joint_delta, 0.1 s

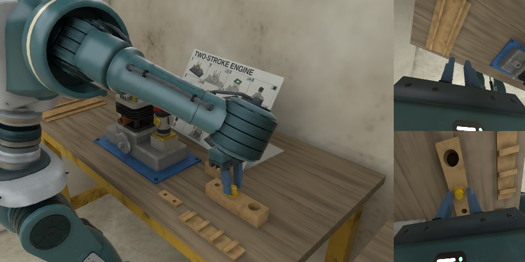R joints 48 67 -77 115 59 -80 141, 350 -329 60, -1 -14 -99, -100 0 1, 30. L joints 103 99 -98 115 -89 95 -150, 315 471 261, 1 -1 -100, 23 -97 1, 22. Torso joints 435. Base. Camera -237 -821 619, 61 65 -46, 73 -69 0

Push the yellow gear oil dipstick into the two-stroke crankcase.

R495499498496495507499500
